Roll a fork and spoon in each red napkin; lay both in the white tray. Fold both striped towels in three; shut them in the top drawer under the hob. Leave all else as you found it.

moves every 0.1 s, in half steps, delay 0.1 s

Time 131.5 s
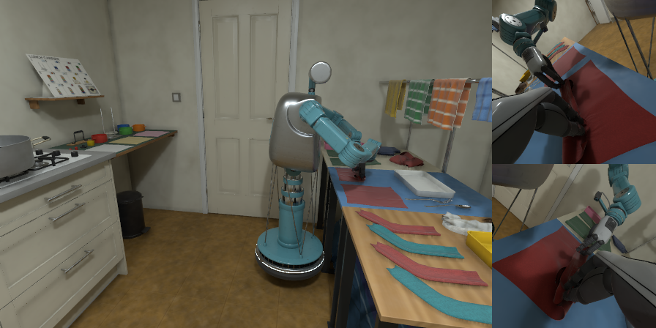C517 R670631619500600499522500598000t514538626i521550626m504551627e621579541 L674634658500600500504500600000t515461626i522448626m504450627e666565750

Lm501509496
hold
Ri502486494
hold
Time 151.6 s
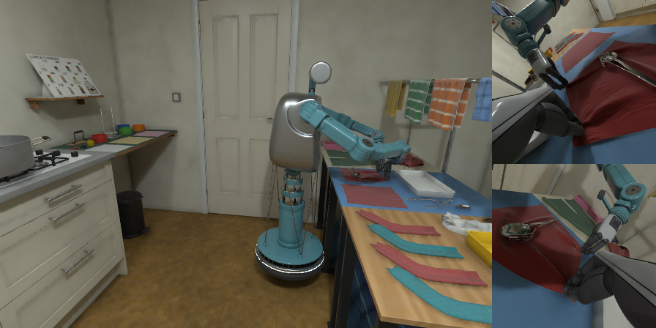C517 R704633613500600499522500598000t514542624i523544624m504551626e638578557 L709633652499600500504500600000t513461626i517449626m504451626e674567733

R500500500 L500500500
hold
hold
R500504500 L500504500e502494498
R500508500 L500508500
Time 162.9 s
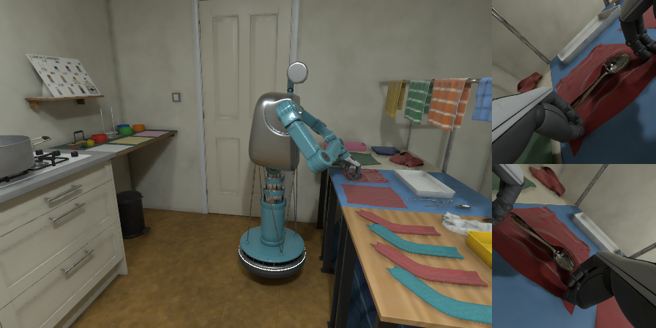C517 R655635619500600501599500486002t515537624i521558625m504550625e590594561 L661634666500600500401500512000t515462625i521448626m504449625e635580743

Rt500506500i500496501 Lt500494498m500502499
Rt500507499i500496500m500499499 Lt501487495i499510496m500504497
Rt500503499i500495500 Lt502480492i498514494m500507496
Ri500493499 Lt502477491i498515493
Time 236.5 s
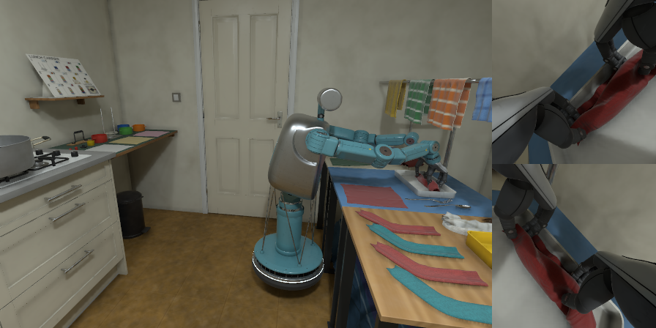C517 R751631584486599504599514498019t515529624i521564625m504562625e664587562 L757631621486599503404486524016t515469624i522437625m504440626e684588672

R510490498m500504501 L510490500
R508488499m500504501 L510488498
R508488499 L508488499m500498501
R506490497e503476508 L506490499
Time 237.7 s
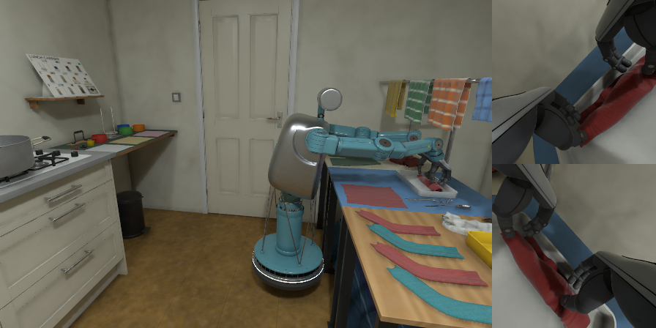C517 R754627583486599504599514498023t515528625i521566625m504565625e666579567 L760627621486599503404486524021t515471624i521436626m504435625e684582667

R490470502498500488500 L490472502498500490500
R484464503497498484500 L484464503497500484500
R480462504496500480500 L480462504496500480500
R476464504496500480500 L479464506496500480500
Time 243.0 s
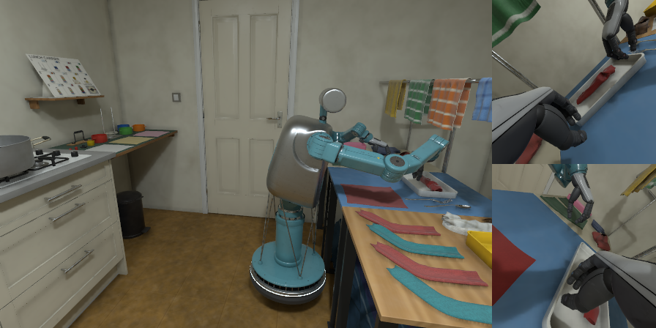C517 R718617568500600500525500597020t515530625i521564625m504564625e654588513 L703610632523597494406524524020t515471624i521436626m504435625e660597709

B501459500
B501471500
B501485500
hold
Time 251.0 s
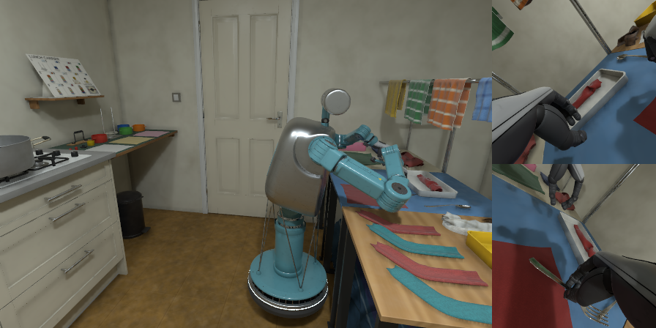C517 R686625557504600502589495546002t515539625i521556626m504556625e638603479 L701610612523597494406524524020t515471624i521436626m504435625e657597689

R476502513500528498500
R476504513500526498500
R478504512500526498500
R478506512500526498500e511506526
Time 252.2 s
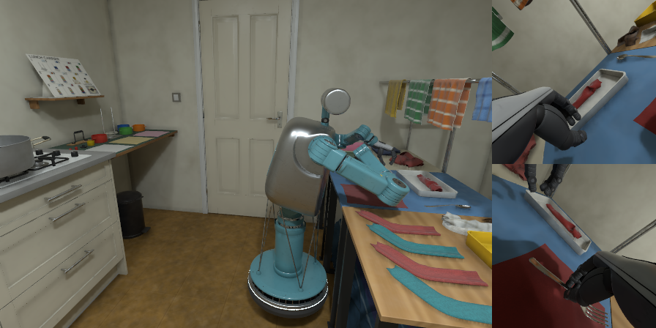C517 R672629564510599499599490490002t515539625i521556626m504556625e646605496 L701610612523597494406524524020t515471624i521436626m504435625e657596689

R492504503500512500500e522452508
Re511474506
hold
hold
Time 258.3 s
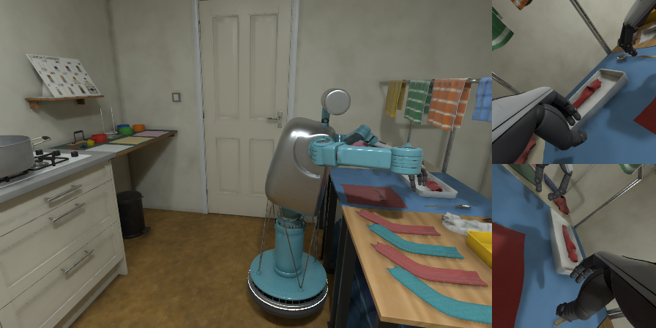C517 R704618544524597494578484561054t515512625i521581626m504582626e637566469 L701610612523597494406524524020t515471624i521436626m504435625e657597689

R550502473488464492500
R552502472489464494500
R553502470489466494500
R557502469486466492500
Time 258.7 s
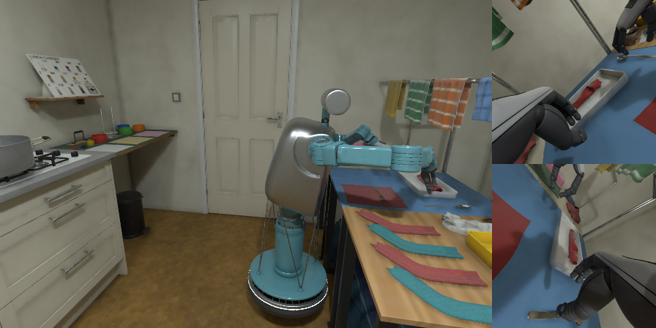C517 R715618538530595493558487580054t515512625i521581626m504582626e638564470 L701610612523597494406524524020t515471624i521436626m504435625e657597689

R561506468486464492500
R567508467487464494500
R569514467487466494500
R571522469487470494500
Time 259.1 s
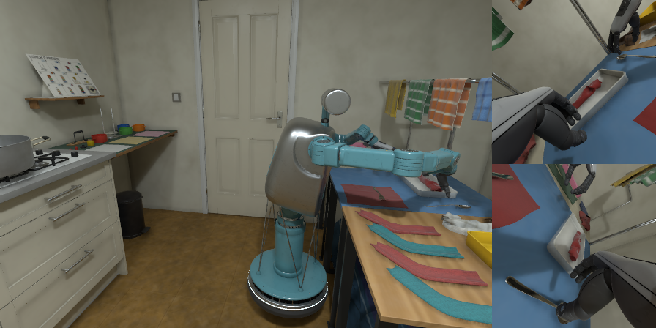C517 R729619531536593493536493593054t515512625i521581626m504582626e643569475 L701610612523597494406524524020t515471624i521436626m504435625e657597689

R562528472489476496500
R547524479491484498500
R530514484493490497500
R515506491
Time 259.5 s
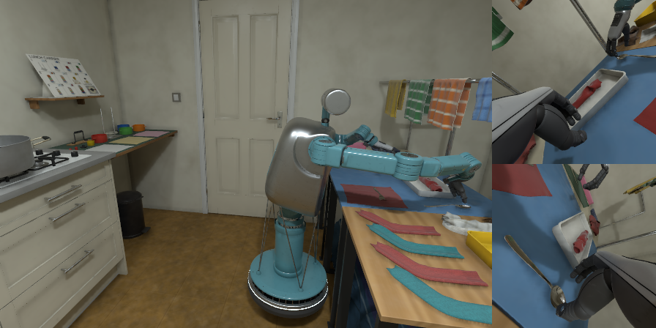C517 R741624526539592493521499598054t515512625i521581626m504582626e651577488 L701610612523597494406524524020t515471624i521436626m504435625e657597689

hold
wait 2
R500498500
R500500500
R502504500
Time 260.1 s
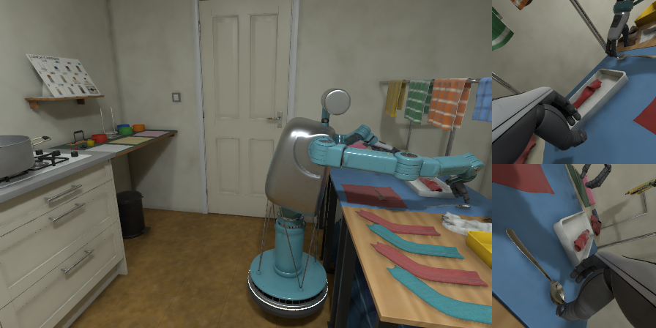C517 R742625525540591493520500598054t515512625i521581626m504582626e652577491 L701610612523597494406524524020t515471624i521436626m504435625e657597689

R506510499
R508514501
R510518500
R508522501
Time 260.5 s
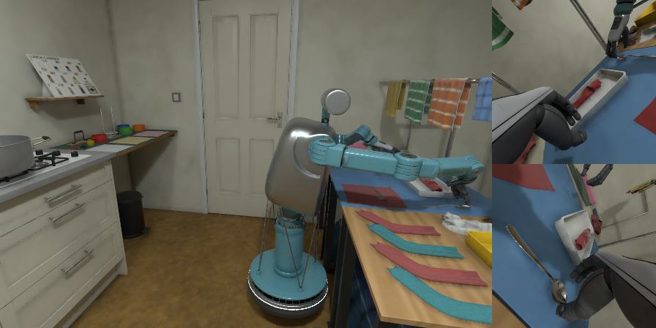C517 R743627525540591492520500598054t515512625i521581626m504582626e653578492 L701610612523597494406524524020t515471624i521436626m504435625e657597689

R506524499
R504524499
R504522499
R504518499
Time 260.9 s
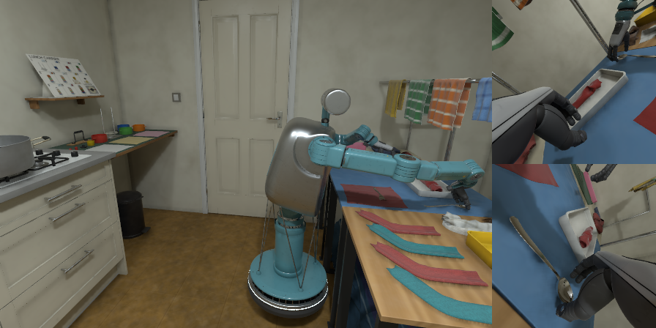C517 R744632525540591492520500598054t515512625i521581626m504582626e654581496 L701610612523597494406524524020t515471624i521436626m504435625e657597689

R502512502
R500506502
R500502500
hold
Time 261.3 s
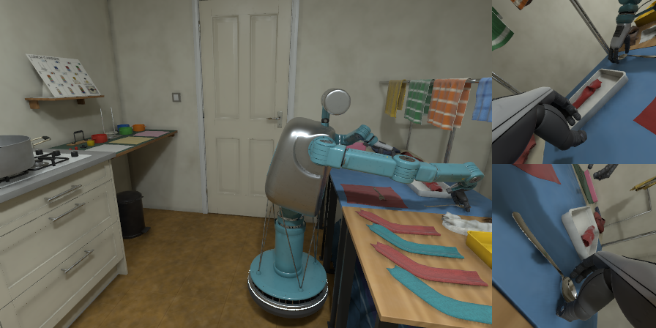C517 R745634525540591492520500598054t515512625i521581626m504582626e654582498 L701610612523597494406524524020t515471624i521436626m504435625e657597689

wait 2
Rt500507500i500495500m500494500
hold
Rm500494500
Rt500505500i500494500m500494500
Rt500505500i500494500m500494500
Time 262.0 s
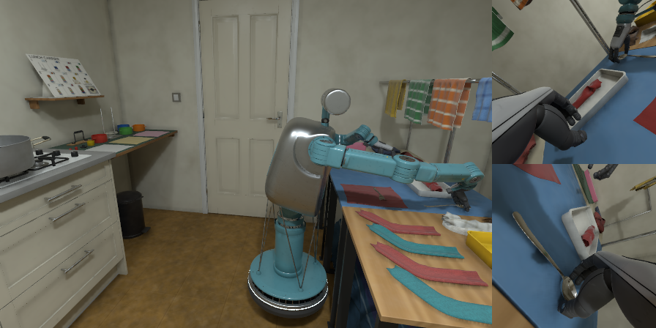C517 R745634525540591492520500598043t515518625i521577626m504576626e654582498 L701610612523597494406524524020t515471624i521436626m504435625e657597689

Rt500505500i500494500m500494500
Rt500506499i500493499m500494499
Rt500503499i500497499m500499499
Rt501507498i500495499m500499499
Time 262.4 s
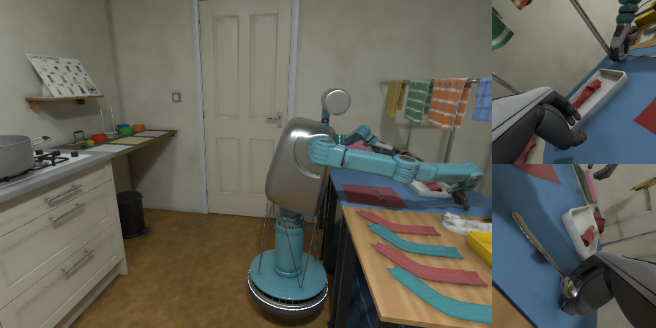C517 R745634525540591492520500598035t515521625i521571626m504570626e654582498 L701610612523597494406524524020t515471624i521436626m504435625e657597689

Rt501512497i500494498m500498499
hold
hold
Rt500510498i499493499
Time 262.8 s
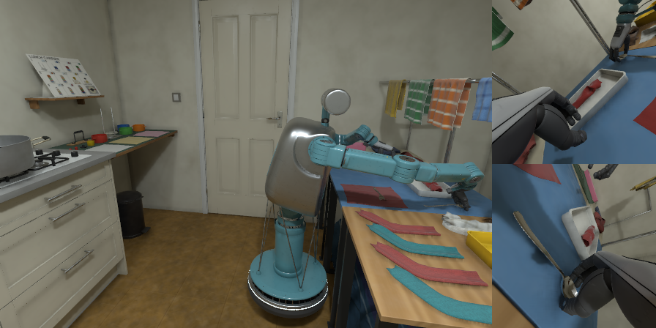C517 R745634525540591492520500598034t515523624i521572625m504570625e654582498 L701610612523597494406524524020t515471624i521436626m504435625e657597689

Rm501497499
hold
hold
hold
hold
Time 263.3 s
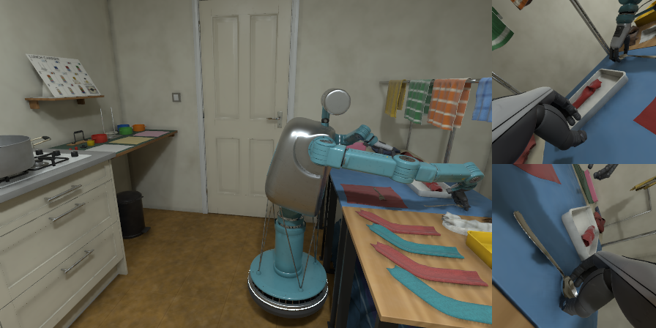C517 R745634525540591492520500598034t515523624i521572626m504570625e654582498 L701610612523597494406524524020t515471624i521436626m504435625e657597689

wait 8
R496488501e498488490
R494478501e494482481
R492472501e494482479
R490474502e492484479
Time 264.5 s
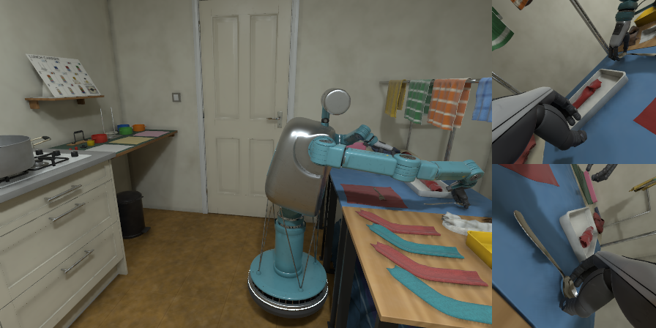C517 R744631525540591492520500598034t515523624i521572626m504570625e654580496 L700610612523597494406524524020t515471624i521436626m504435625e657597689

R490472502
R490476502
R494486501
hold
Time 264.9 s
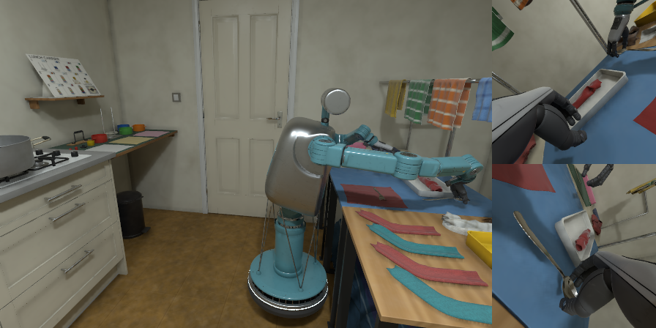C517 R742626526540591492520500598034t515523624i521572626m504570625e652577491 L701610612523597494406524524020t515471624i521436626m504435625e657596689

hold
R488498502500502500500
R474496505500506500500
R461494507500508500500
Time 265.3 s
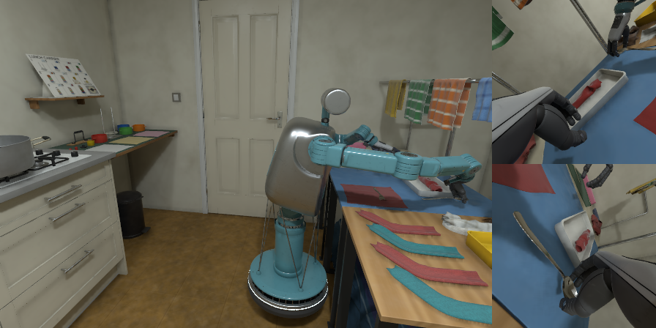C517 R740626526540591492521500598034t515523624i521572626m504570625e651577489 L701610612523597494406524524020t515471624i521436626m504435625e657596689

R447492512500510500500
R437492514500514500500e461466440
R430494515502518500500e462458446
R430496515502520500500
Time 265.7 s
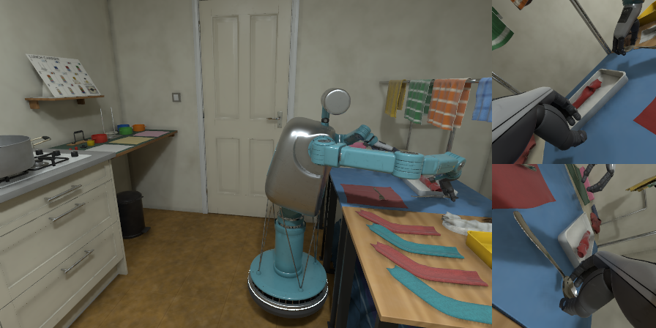C517 R729624528540591488530500595034t515523624i521572626m504570625e644572478 L701610612523597494406524524020t515471624i521436626m504435625e657596689

R434498516502522502500
R440498517502526502500
R446498516500526500500
R450500515500526500500
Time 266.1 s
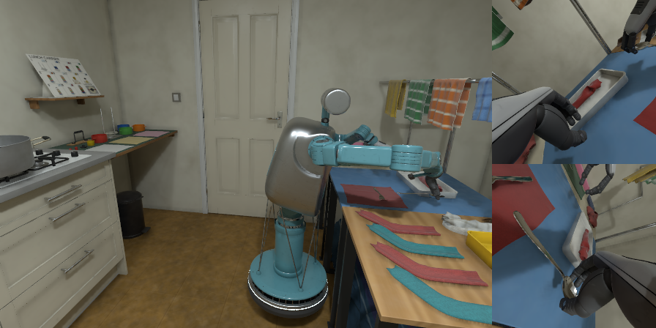C517 R715624531537591482546499589034t515523624i521572626m504570625e638564470 L701610612523597494406524524020t515471624i521436626m504435625e657596689

R454500515502528500500
R456498516502528498500
R459498518500528498500
R460500517500528498500e507500507
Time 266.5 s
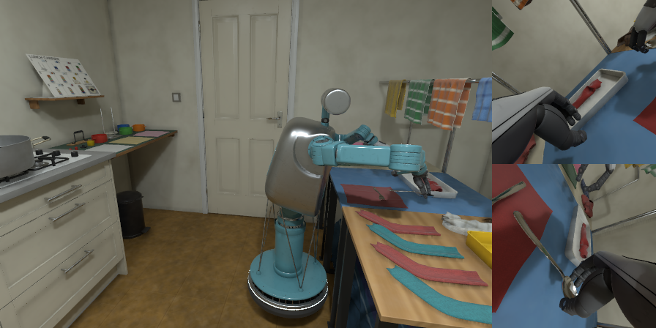C517 R705623534535590475562498578034t515523624i521572626m504570625e635563468 L701610612523597494406524524020t515471624i521436626m504435625e657596689

R460500517502528498500t501509498i500492498m500497499
R462500515502528498500
R462500515500528498500
R464500515500528498500
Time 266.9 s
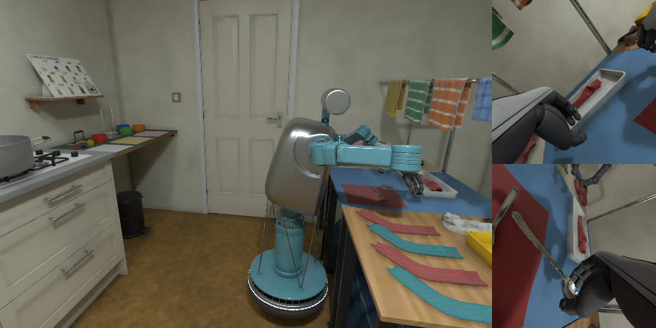C517 R697623537531590469577496564034t515522624i521571625m504570625e637564470 L701610612523597494406524524020t515471624i521436626m504435625e657597689

R464498515502526498500
R464500513502526500500
R466502512502528500500
R466502514502528498500e527498536
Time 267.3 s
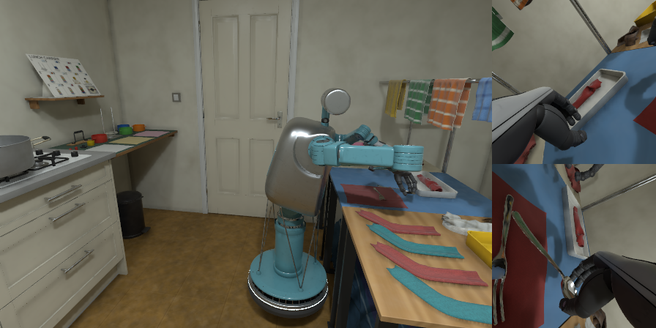C517 R689623540525590464588495547034t515522624i521571625m504570625e641565474 L701610612523597494406524524020t515471624i521436626m504435625e657597689

R466502514502526498500
R468502512502526498500
R468504512502528500500
R468504514502528500500
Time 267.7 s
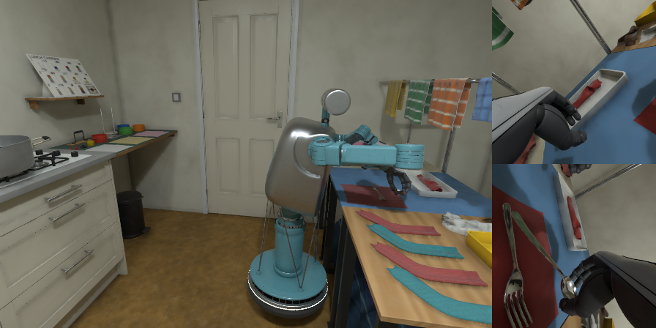C517 R682624542519590461595492529034t515522624i521571625m504570625e647565481 L701610612523597494406524524020t515471624i521436626m504435625e657597689

R470504514500526498500
R472504511500526498500e521496547
R472504511502528498500e519484549
R472504511502528500500e517480550
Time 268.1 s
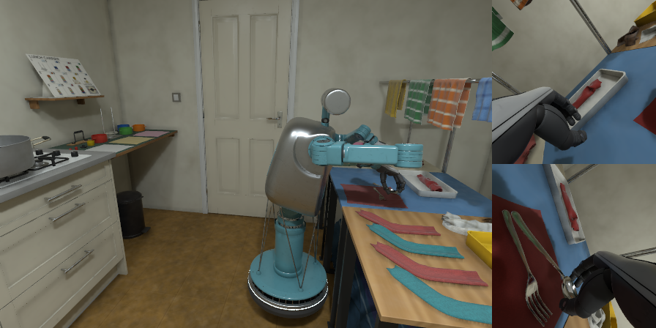C517 R675625545512590459599491509034t515522624i521571625m504570625e652567490 L701610612523597494406524524020t515471624i521436626m504435625e657597689

R474506511502526500500e515482550
R477506510502524498500e513482546
R481504508502522498500e509482539
R485502507502518500500e506484531
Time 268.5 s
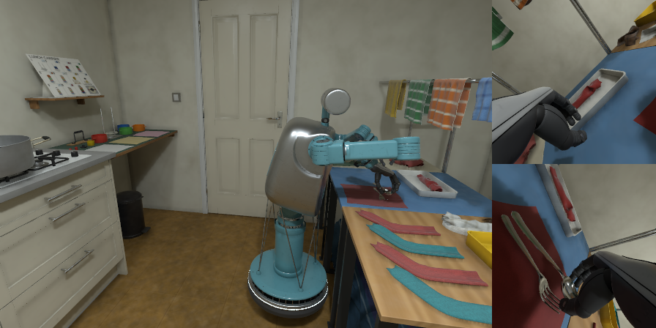C517 R670626547506591458599489490034t515522624i521571625m504570625e655563500 L701610612523597494406524524020t515471624i521436626m504435625e657597689

R489502504500514500500e504488524
Re502494512
hold
hold
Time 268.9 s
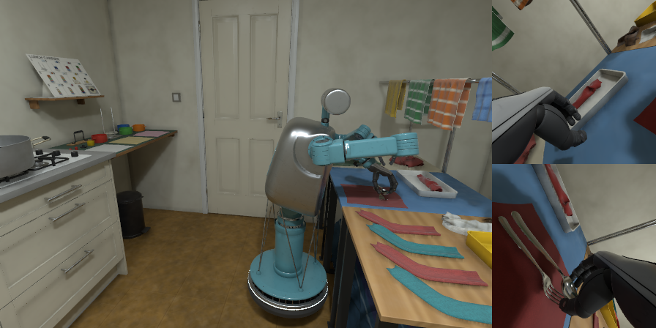C517 R667626548503591458598489482034t515522624i521571625m504570625e656560505 L701610612523597494406524524020t515471624i521436626m504435625e657597689

R498506500e500494502
R498512500e500490510
R498512500e500488510
R498512500500498500500e499490508
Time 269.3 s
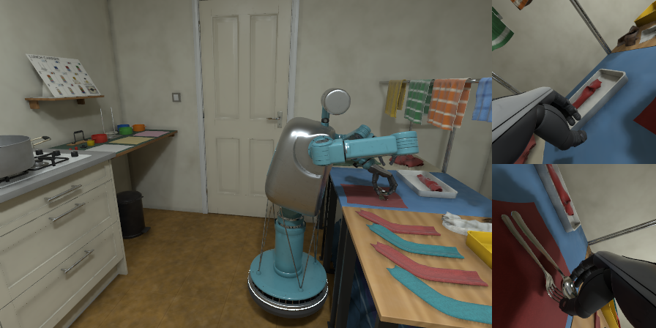C517 R667628548503591458598489483034t515522624i521571625m504570625e656560506 L701610612523597494406524524020t515471624i521436626m504435625e657597689

R498512500e499490508
R498512500t502510499e500490510
R498512500e500492512
R498510500e500490510
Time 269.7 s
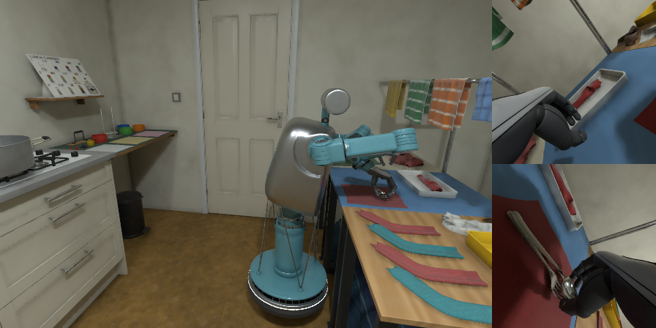C517 R667630548503591458598489483034t515522624i521571625m504570625e656557508 L701610612523597494406524524020t515471624i521436626m504435625e657596689

R498506500500498500500e499492506
hold
hold
hold
R500500500
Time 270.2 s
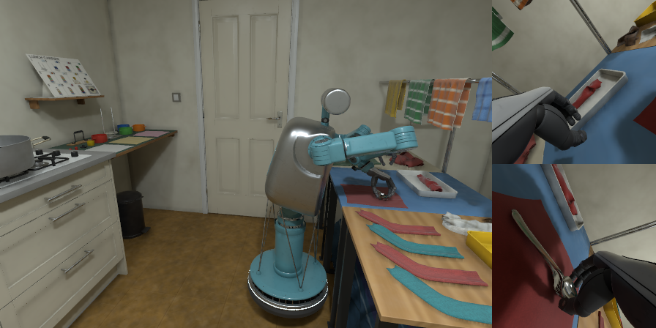C517 R667631548503591458598489484034t516522625i521571625m504570625e656556510 L701610612523597494406524524020t515471624i521436626m504435625e657596689

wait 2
Rt500506499i500496499m500499500
Rt500501500i500499500m500499500
Rt500499500i500501500m500501500
Rt500498500i500501500m500502500
